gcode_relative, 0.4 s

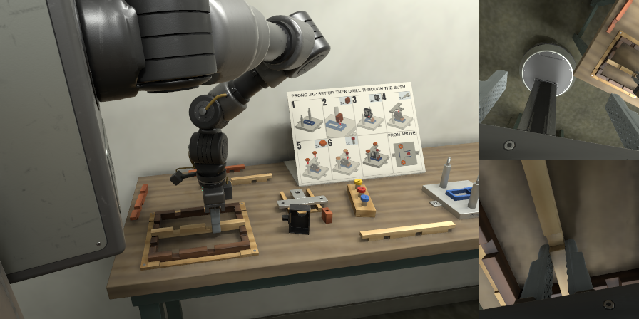R 367 -379 27, 0 0 -100, 97 -24 0, 15. L 457 -5 480, 0 0 -100, 0 -100 0, 110. Base. Camera -330 -188 525, 85 -32 -41, -37 -93 -5

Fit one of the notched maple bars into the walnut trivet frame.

T1 G91 G1 X-0.2 Y3.0 Z-2.9 A0.0 B0.0 C0.0 S0.0
